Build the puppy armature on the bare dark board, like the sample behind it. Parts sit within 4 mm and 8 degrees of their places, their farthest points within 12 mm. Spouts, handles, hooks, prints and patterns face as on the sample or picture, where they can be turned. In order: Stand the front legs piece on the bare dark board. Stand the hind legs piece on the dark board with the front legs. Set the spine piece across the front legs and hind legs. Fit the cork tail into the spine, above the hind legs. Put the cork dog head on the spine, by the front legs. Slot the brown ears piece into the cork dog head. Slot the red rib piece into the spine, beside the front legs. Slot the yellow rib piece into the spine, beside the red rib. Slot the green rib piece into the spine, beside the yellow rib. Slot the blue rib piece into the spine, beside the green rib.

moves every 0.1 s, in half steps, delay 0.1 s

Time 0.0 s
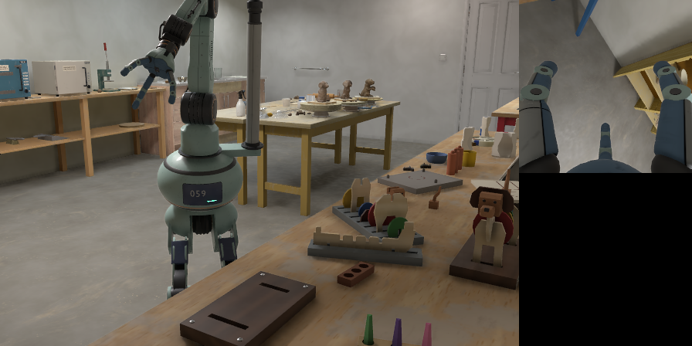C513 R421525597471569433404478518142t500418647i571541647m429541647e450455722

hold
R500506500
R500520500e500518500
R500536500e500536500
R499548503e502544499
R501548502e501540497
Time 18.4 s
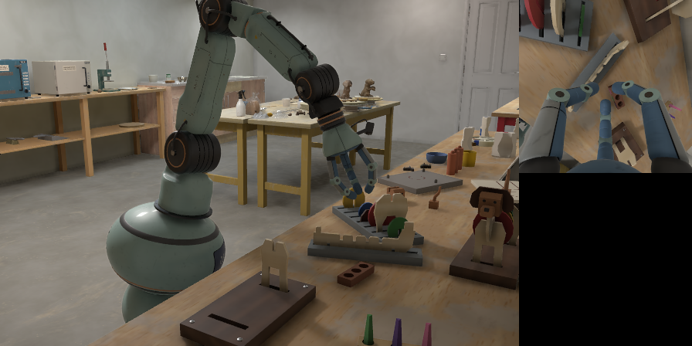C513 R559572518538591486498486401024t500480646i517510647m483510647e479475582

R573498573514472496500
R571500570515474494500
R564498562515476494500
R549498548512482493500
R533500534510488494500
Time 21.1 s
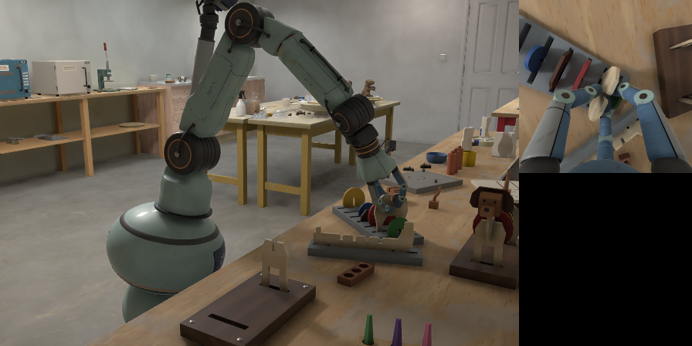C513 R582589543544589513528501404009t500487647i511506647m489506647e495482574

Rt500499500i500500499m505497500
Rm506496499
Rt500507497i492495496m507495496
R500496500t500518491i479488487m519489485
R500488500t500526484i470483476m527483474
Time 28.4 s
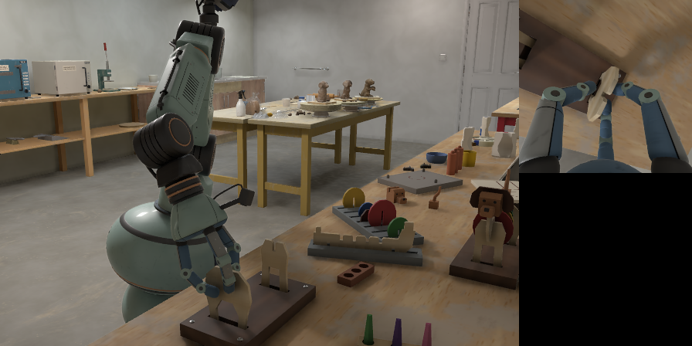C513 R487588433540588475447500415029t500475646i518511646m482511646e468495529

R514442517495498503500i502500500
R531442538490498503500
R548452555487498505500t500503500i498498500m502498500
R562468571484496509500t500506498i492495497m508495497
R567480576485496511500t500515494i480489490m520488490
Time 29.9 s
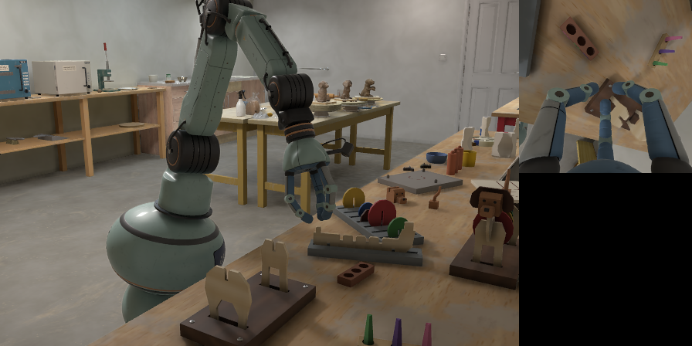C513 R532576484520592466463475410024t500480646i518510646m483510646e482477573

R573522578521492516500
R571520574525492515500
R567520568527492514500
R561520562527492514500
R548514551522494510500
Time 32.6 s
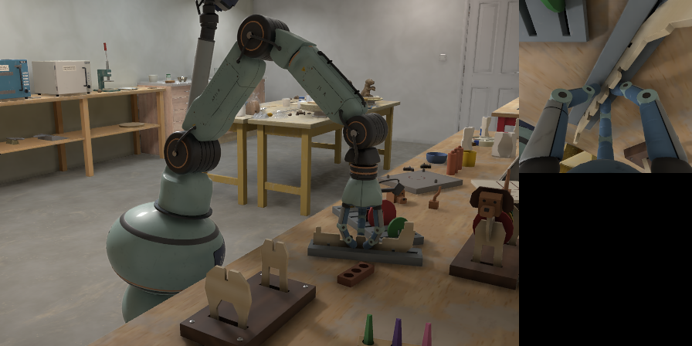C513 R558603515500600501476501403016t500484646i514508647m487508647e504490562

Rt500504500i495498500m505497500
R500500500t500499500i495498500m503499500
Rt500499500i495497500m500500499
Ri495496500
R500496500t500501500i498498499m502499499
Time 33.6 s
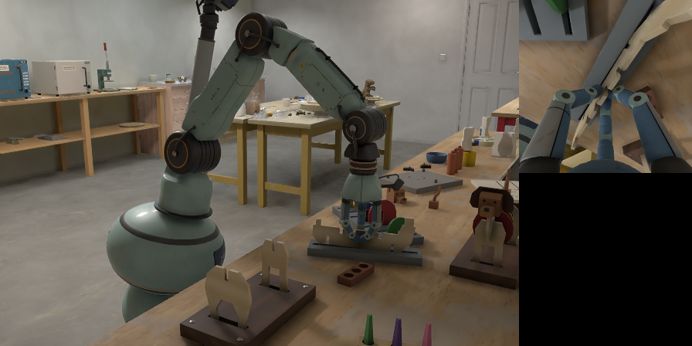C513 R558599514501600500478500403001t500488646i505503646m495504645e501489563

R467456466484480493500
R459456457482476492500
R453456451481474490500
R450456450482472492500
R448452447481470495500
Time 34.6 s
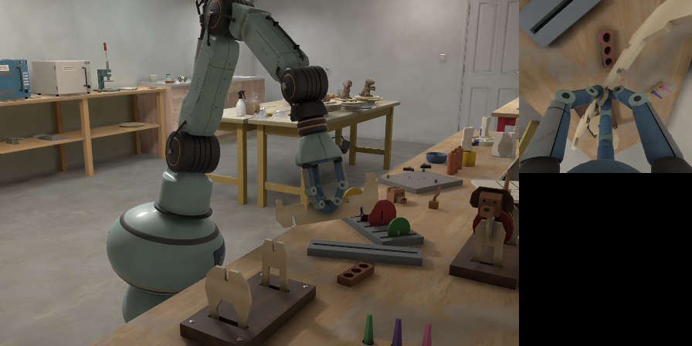C513 R532571486519595476527471408000t500488645i505504645m495504645e481477572

R444474435494468510500
R443486434496466514500
R445496437499466514500
R447502441505468516500
R447504441507470517500
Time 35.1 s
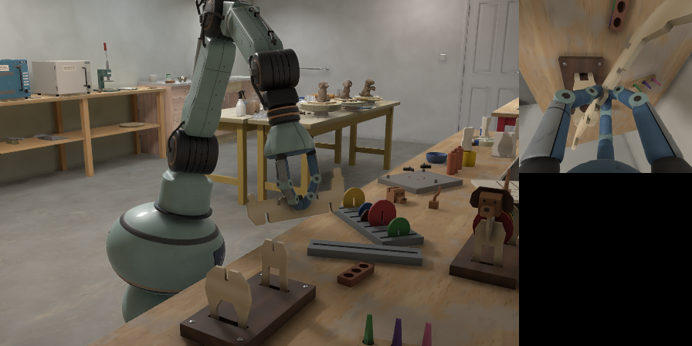C513 R517567468517596478557473422000t500488645i505504645m495504645e481480560

R449506440510472517500
R453510442512472516500
R458514448513474515500
R459518452513476515500
R469518462512480514500
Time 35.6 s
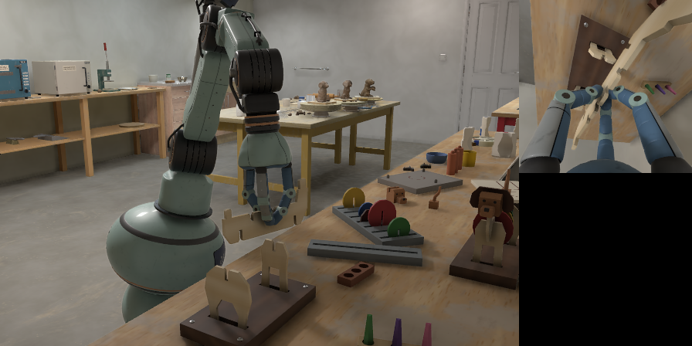C513 R505569455507599491577489437000t500488645i505504645m495504645e481488544

R478514474510486510500
R488508484506492506500
R495504491
hold
hold
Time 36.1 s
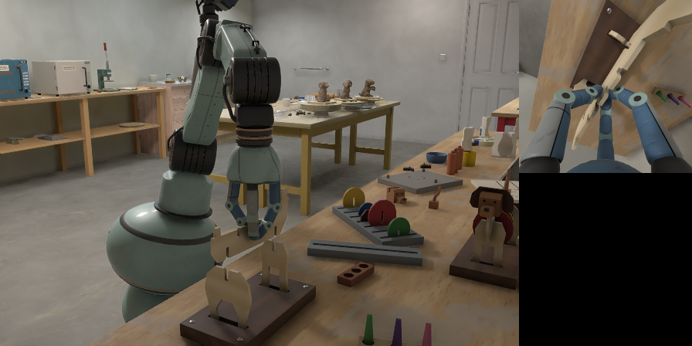C513 R499572448500600499584499446000t500488645i505504645m495504645e481495533

hold
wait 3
R498500501502500499500
R499504503503500498500
R501506502505500497500
R501510502505500497500
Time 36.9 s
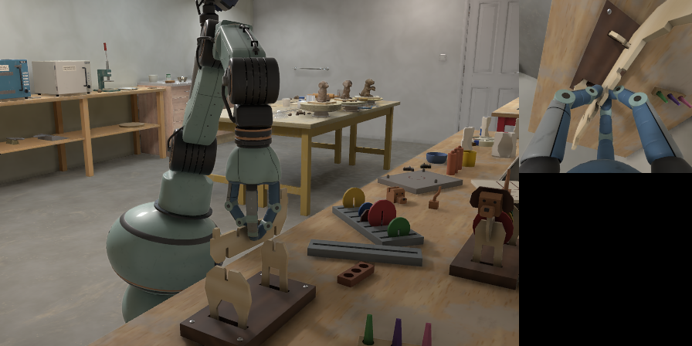C513 R499573449501600500584499446000t500488645i505504645m495504645e481495533

R498516501505502497500
R498522501
R500524500502500499500
R501526502
R500526500
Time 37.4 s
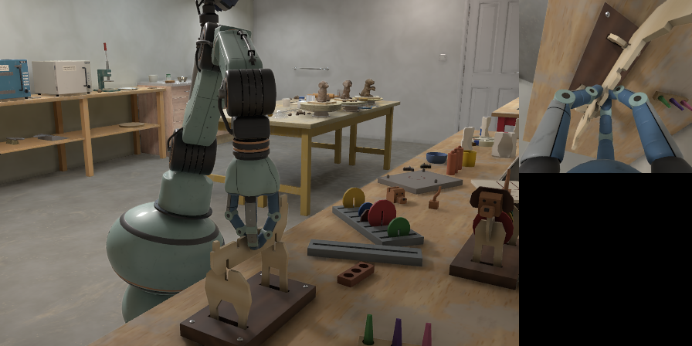C513 R499577449503600504584500445000t500488645i505504645m495504645e481497531

R500522500
R499522498
R498524497
R497522499
R499522498
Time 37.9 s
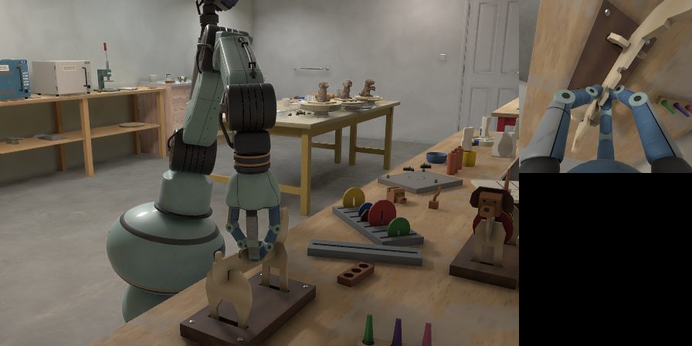C513 R499584449503600504584500445000t500488645i505504645m495504644e481498529

R499520498
R498518497
R498516497
hold
R499514498
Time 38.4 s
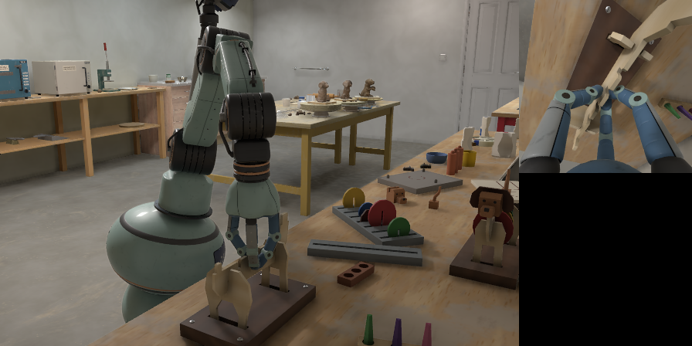C513 R499586449503600504584499445000t500488645i505504645m495504644e482499529

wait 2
R499508498t500513493i484490488m515490489
R500502500t500499500i499500500m501500500
R500502500t500498500i502501500m498501500
R500502500t500496500i503502500m497502500
R502496499t500491500i510505500m491504500
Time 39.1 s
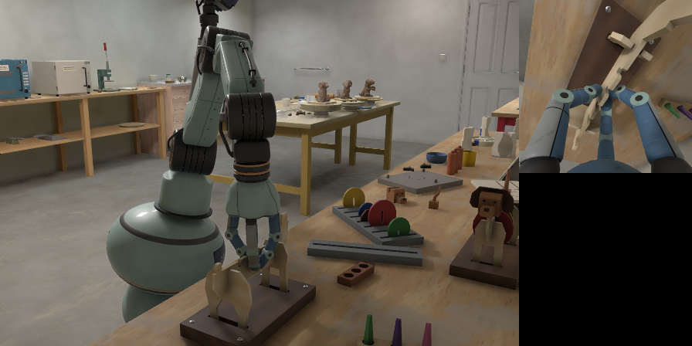C513 R499586449503600504584500445005t500486646i507505646m493506645e482499529

R503486501t500490501i511505500m490505501
R507470505499500498500t500496501m491504502
R512454514498500497500t500499500i506503500m493503501
R523440528494500494500
R535432544492500491500t500499500
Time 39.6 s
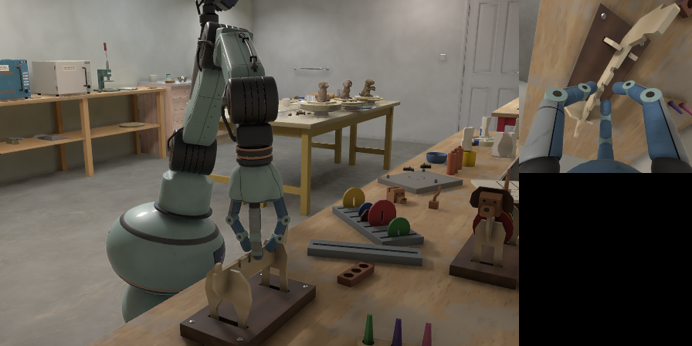C513 R501578451505600503584497445027t500478646i518511646m482511646e481496532

R546432556492500486500
R551440563491500484500
R555454567491500484500
R559468574491500484500
R561486578492500486500
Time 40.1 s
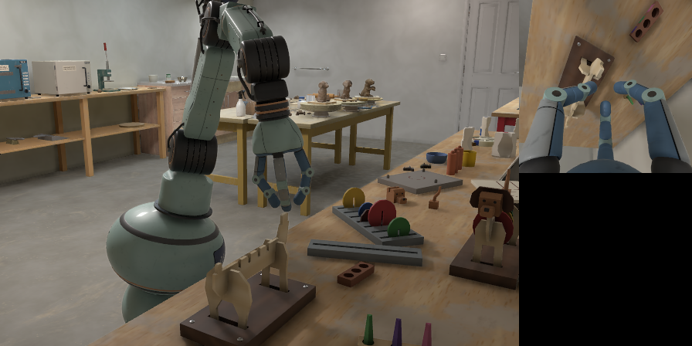C513 R515563467518598494582482446030t500477646i519511646m480511646e481484551

R564500578492500486500
R564510578492500486500
R565512580492500486500
R566514582493500488500
R565514580494500490500
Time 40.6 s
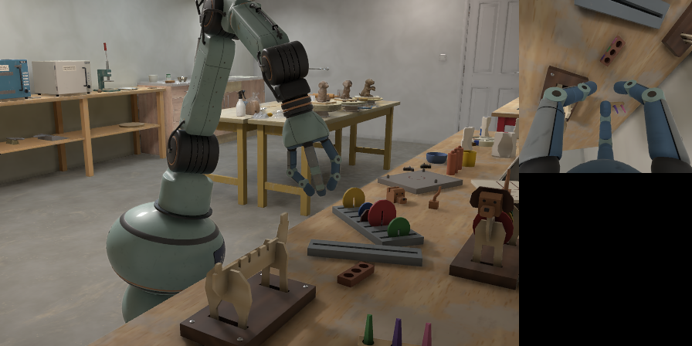C513 R535564491530594485578466448030t500477646i520512646m480511646e479476575

R567514579494498490500
R565512580496498489500
R565512580497500490500
R567514579496500493500
R566514577497500495500
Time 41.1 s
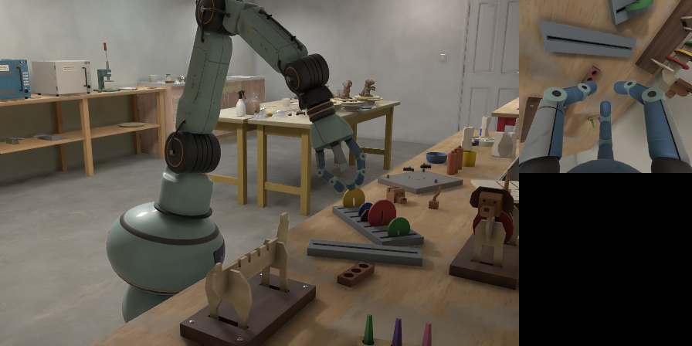C513 R551567511537591480575458450030t500477646i520512646m480511646e476474583

R568514581497500495500
R568512581
R567512579501498497500
R568514581501498497500
R567512579499500498500
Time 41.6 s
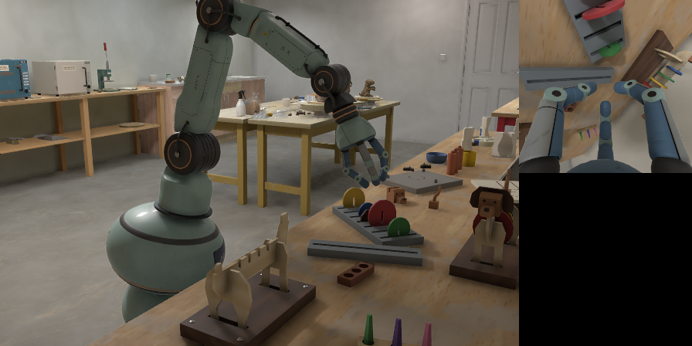C513 R572571535540589478574455451030t500477646i520512646m480511646e478475585

R567512579500500500500
R567514579
R568514578503500501500
R568512578502500503500
R568512581503500505500
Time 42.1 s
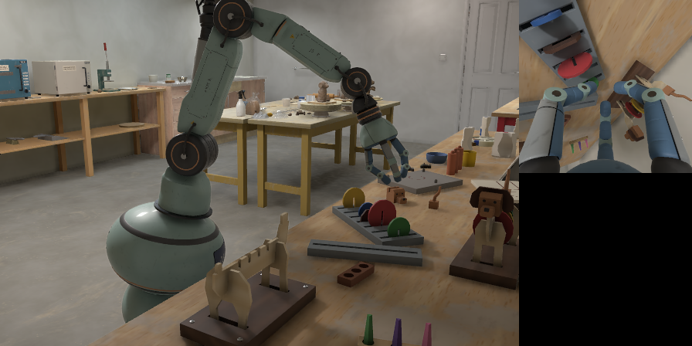C513 R588574555539590478575456451030t500477646i520512646m480511646e486477585

R568514581504500507500
R568514578506498506500
R568514578506498506500
R567512579505500509500
R569512580506500510500
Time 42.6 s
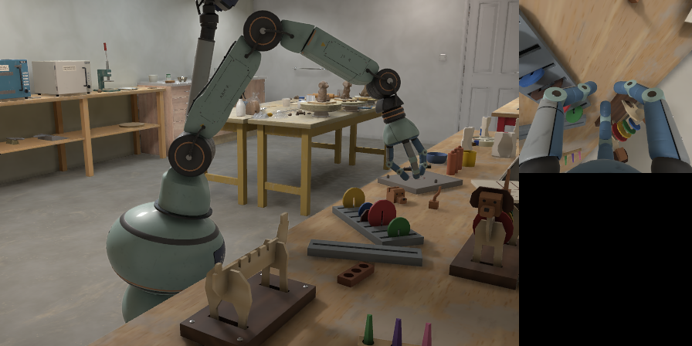C513 R606578578532593482578463449030t500477646i520512646m480511646e503485588

R568512578506500510500
R567512576506500510500
R563512572506498510500
R558512564508498509500
R544508548507500508500
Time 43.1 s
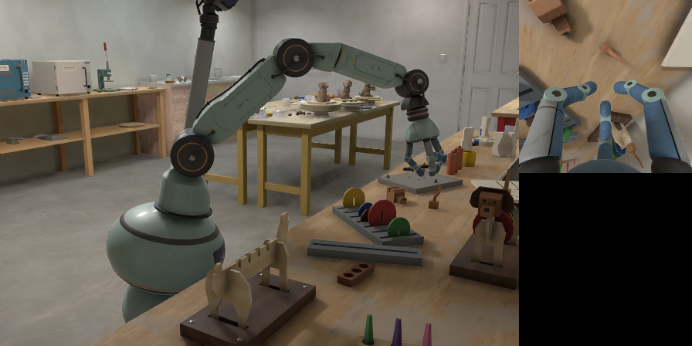C513 R623582599521597487582475448030t500477646i520512646m480511646e523502595

R531506533503500505500
R517502520502500503500
R508500509
hold
R502500499
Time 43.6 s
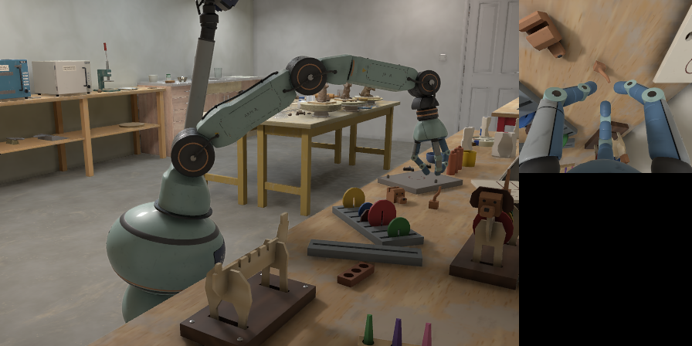C513 R629583606517598489583480448030t500477646i520512646m480511646e532514599

hold
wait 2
R500504500
R502514499500498500500
R502522496
R502534496500498500500
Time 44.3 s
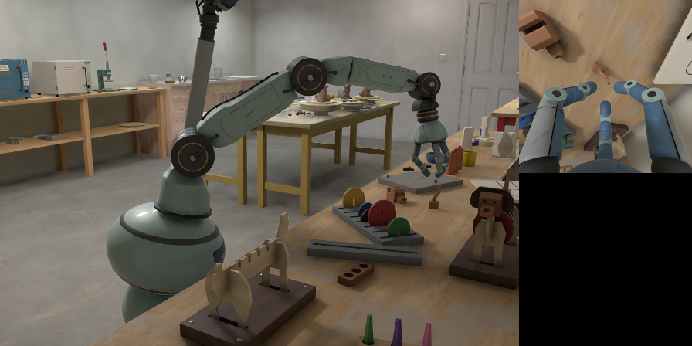C513 R629585606518598489583480448030t500477646i520512646m480511646e532514599

R502544499
R500546500502498499500
R500546500
R500542500
R500536500t500504500i497498500m504498500
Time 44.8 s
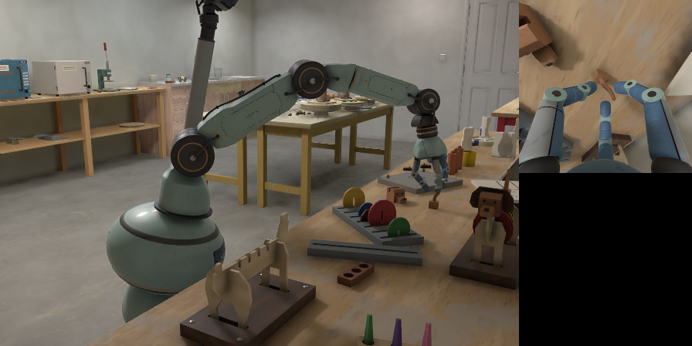C513 R630597605518598490584480449030t500477646i520512646m480511646e534516598

R500528500
R500520500t500504500i497498500
R500510500t500504500i497498500m504498500
Rt500504500i497498500m504498500
Rt500504500i497498500m504498500
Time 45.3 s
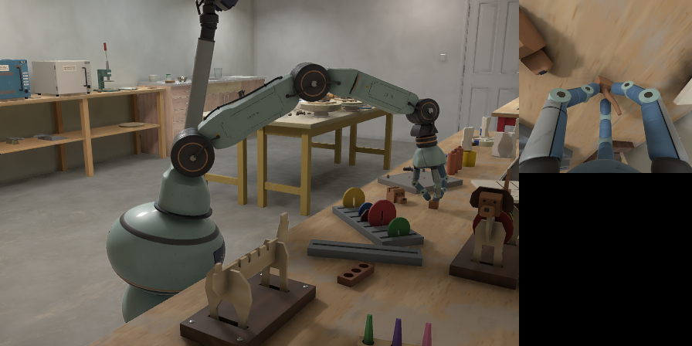C513 R630602605518598490584480449018t500483646i515509646m486509646e535518598

Rt500504500i496498500m504498500
Rt500504500m504498500
Rt500504500i496498500m504497500
Rt500504500i496498500m504497500
Rt500501499i498499498m502498498
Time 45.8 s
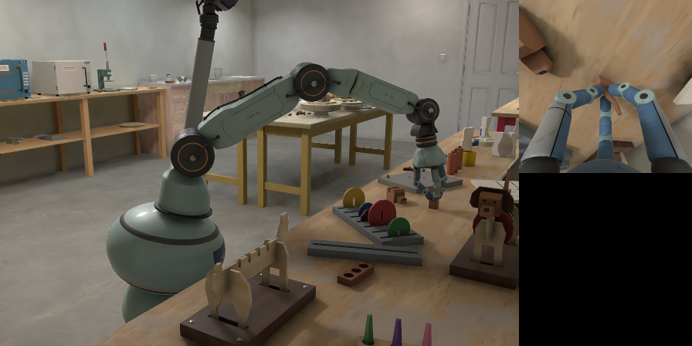C513 R630602605518598490584480449009t500489646i512507647m490506647e535518598

R500498500t500503498i494497496m506497496
R498490497t500506496i490495494m510495493
R493482492499502498500
R483474482498504497500m509496495
R470470469499508494500
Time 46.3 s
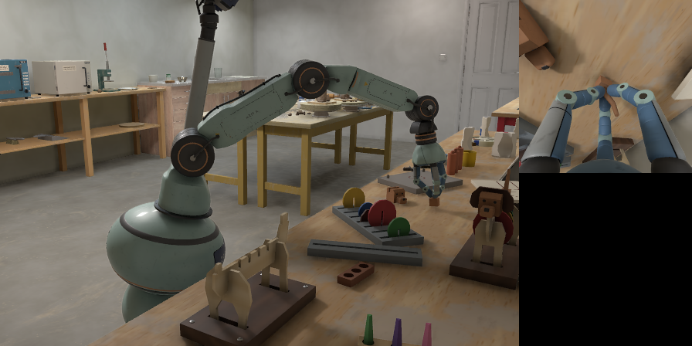C513 R628598603519598489582478448005t500490645i511506645m491504645e532514598

R457466449498512489500
R445464437499516487500
R437462428499520487500
R433464424499520487500
R434466423500518488500
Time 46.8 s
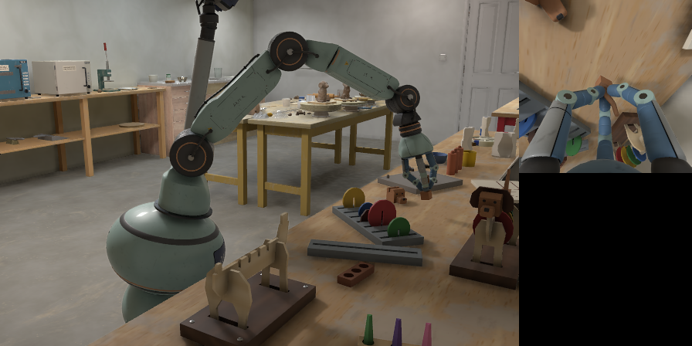C513 R615590588528595485572469437005t500490645i511506645m491504645e519498592

R434464423500520488500
R434464423500520488500
R433462424501520490500
R434464423504520491500
R434466423504520491500
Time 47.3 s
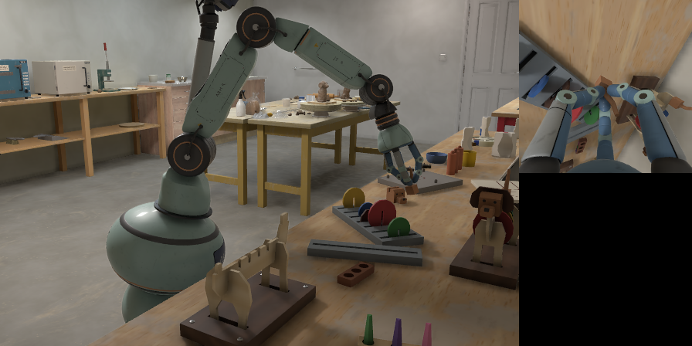C513 R598579566536591481555463425005t500490645i511505645m491504645e499483586

R432468419502520492500
R433472421502518492500m509498495
R433478421503520494500
R432480419506520494500
R432482419506520494500m509497496
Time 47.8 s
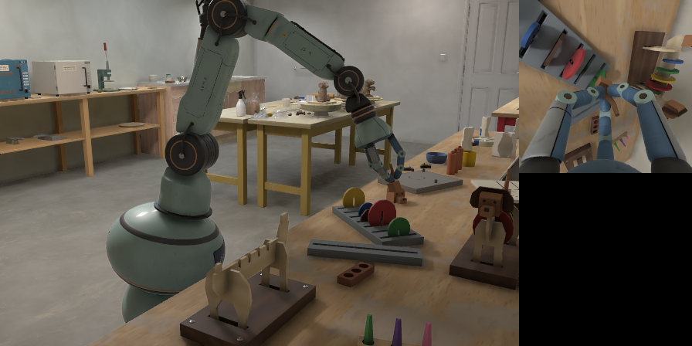C513 R580572544540589478537462415005t500491645i511506645m491505645e483476585

R431482417504520495500
R432484419505520497500
R432484419506520499500
R431482417506522499500
R431482417507522500500
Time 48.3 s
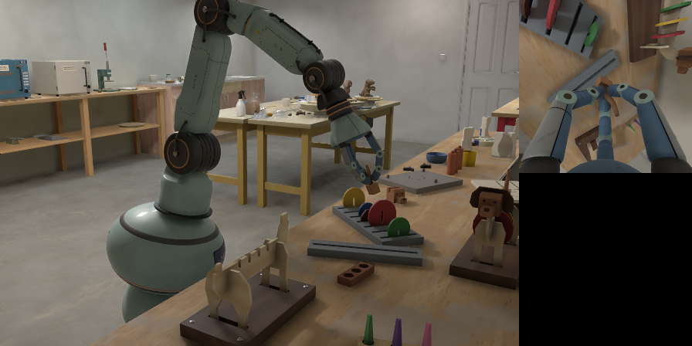C513 R561567521539589476519467408005t500491645i511506645m491505645e475474586

R431482417507520500500
R433482416506520503500
R434482418506522503500
R434484418506522503500
R434484418507522505500
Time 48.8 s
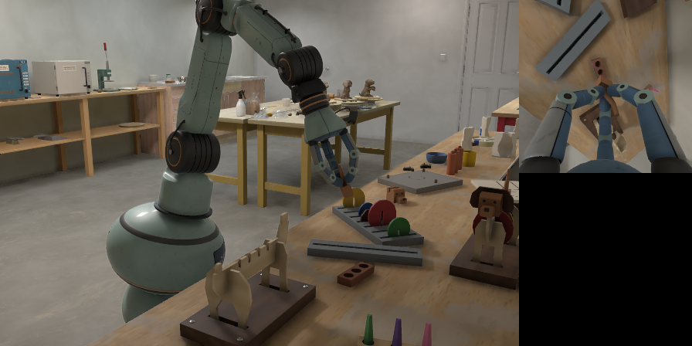C513 R543562498534591476501474404005t500491645i511506645m491505645e476474583

R434482418506522506500
R433482416507522508500
R431482417507522508500
R431486417508522509500i490496495
R434490418506522510500
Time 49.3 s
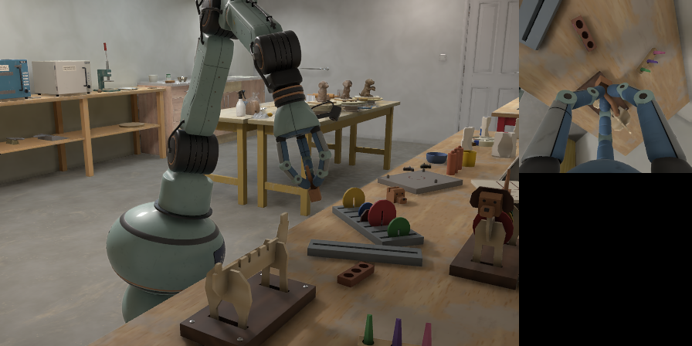C513 R522557473523595477481481404005t500491645i511506645m491505645e479477568

R436498417506522510500
R434506418504524511500
R433516416505524513500
R434522418506522515500
R437524419505522516500
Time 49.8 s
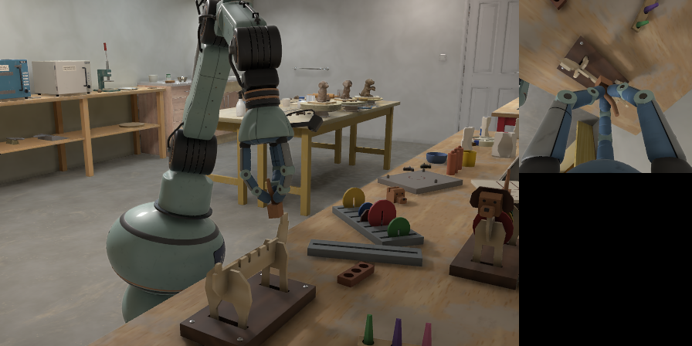C513 R504559451508598480463484408005t500491645i511506645m491505646e480485548

R437524419503524517500
R441522426503522517500
R447520433502518515500
R458514448500514512500
R473510465501510509500
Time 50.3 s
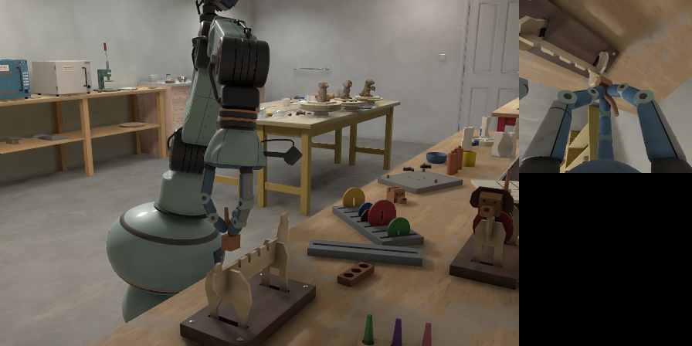C513 R489565433492598483450481416005t500491645i511506645m491505646e479496531

R485506481500506504500
R492504491i490497495
R499500498498500501500
hold
hold
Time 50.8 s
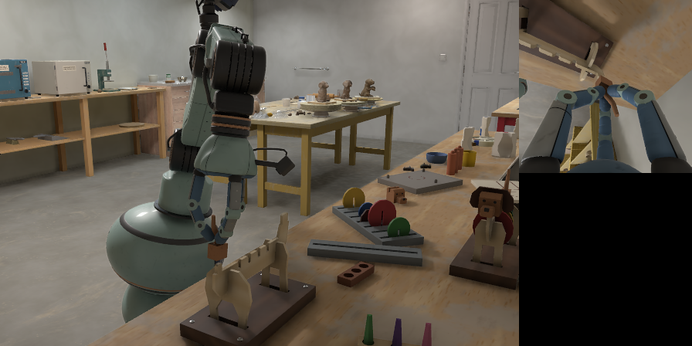C513 R486566429488598483447480418005t500491645i510506645m491505646e478501525

R500500500
Ri490496495
hold
R500502500503500498500
R500504500508496498500
R499506498510492497500
R499510498511492496500m510498495
R499516498511494496500
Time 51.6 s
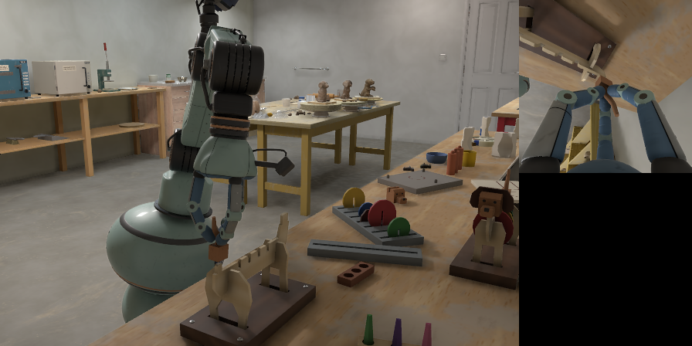C513 R486567429491599489450485415005t500491645i510506645m491505646e477504522

R499520498508496498500
R499522498
R498520501
R498524501m509497496
R499524498
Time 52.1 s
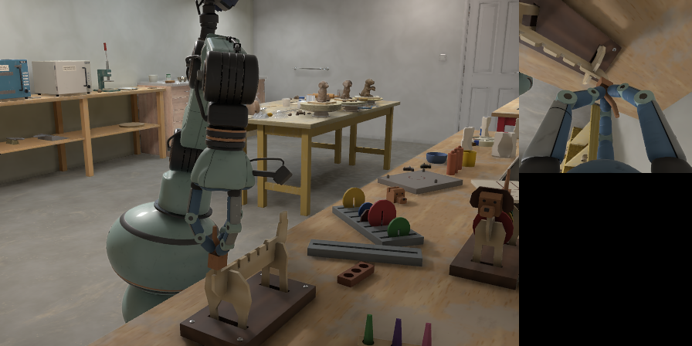C513 R485571429492599493452490413004t500492644i510506645m492506645e477506520

R499524498
R499524498i491495495m509494495
hold
hold
hold
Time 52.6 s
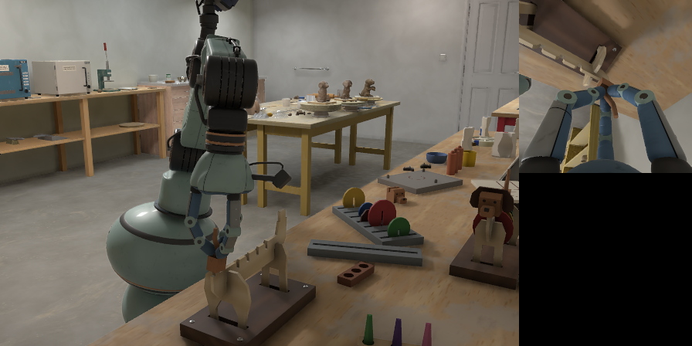C513 R485572429492599492452489413004t500491644i510506645m492505644e477506520

hold
R499518498503500498500
R495514496504500495500
R494510494506500494500
R494510494504502495500
R495510496502502496500
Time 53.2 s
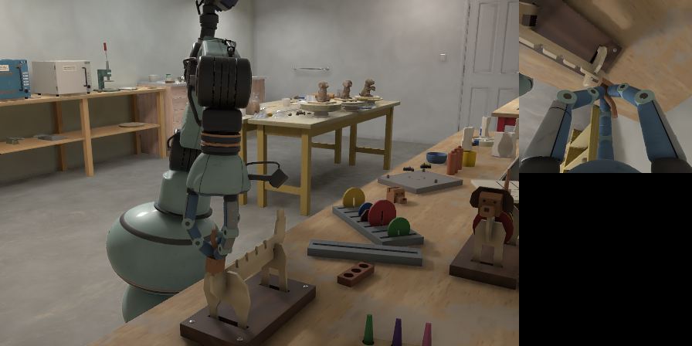C513 R484572428495600495452493413004t500491644i511506645m492505644e475508518

R499514498
R500518500
R500524500
R500528500503500501500
hold
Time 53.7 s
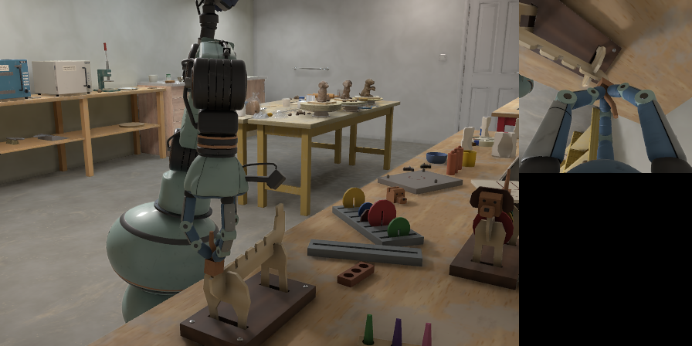C513 R484573428496600495451493413004t500491644i511506645m492505644e475508518

R500526500
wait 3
R503522501
R503516501
R501510502502500499500
R501506502
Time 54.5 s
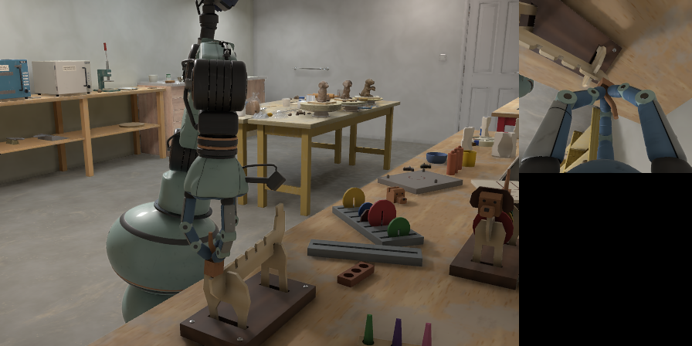C513 R484573428496600495451494413004t500492644i511506644m492505644e475508518

R501502502504500495500
R500502500508500493500
R500502500509500492500
R500502500511500491500
R500502500510500490500
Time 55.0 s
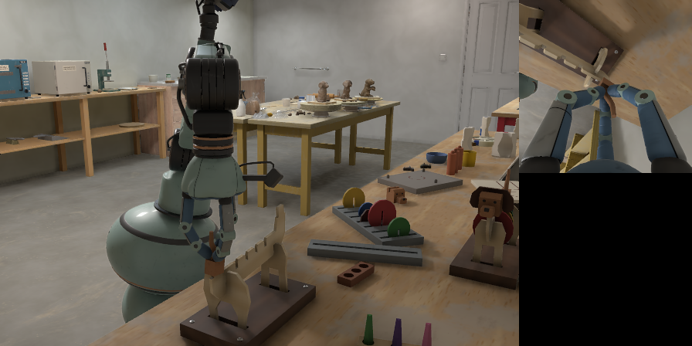C513 R484573428500600499451499413005t500491645i511506645m491505645e473510516

R499502498508500491500
R499502498509500492500
R500502500506500494500t500505497i491496496m509496496
R500504500502500496500
hold
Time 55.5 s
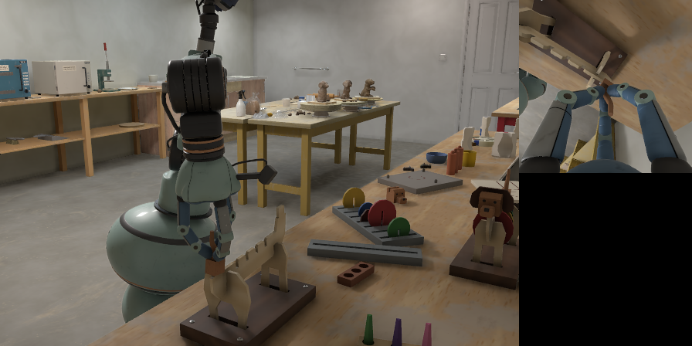C513 R484572428508599507452509413005t500490645i511505645m492504645e470516511

hold
R500504500
hold
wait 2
R503506501501500502500
R503510501499500505500
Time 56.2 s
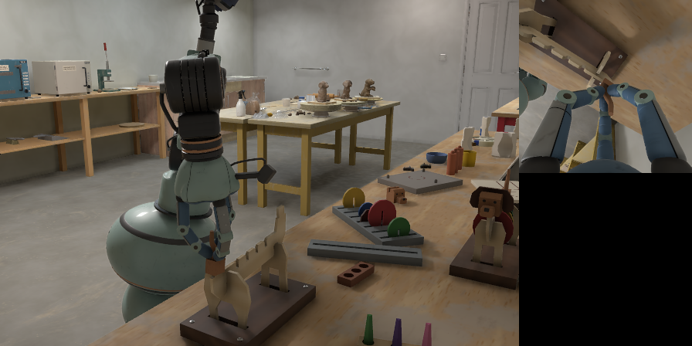C513 R484572428508599507452510413005t500490645i511505645m492504645e470517511

R503514501497500506500
R502518503499500505500
R501522502
R503524501
hold
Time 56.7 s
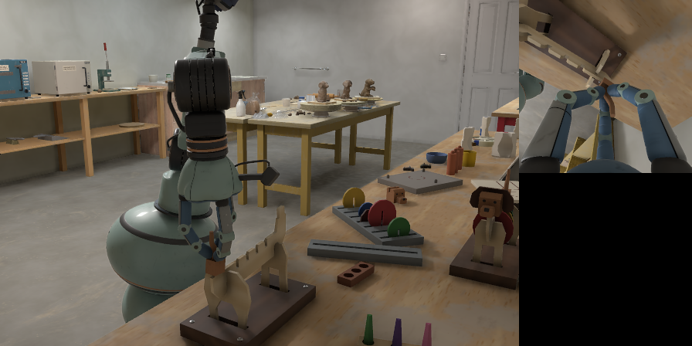C513 R484573428504600504452506413004t500491644i511505645m492504644e472515512

hold
hold
R500522500
R500522500504500500500
R500524500506500499500
R500524500508500498500
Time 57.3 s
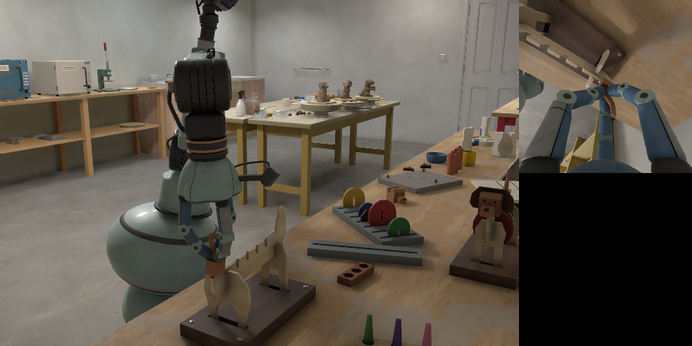C513 R484573428504600504452506413004t500491644i511505645m492504644e472515512

R501524497507500496500
R501524497507500496500
R499524498510500497500
R501522497510500497500
R501522497
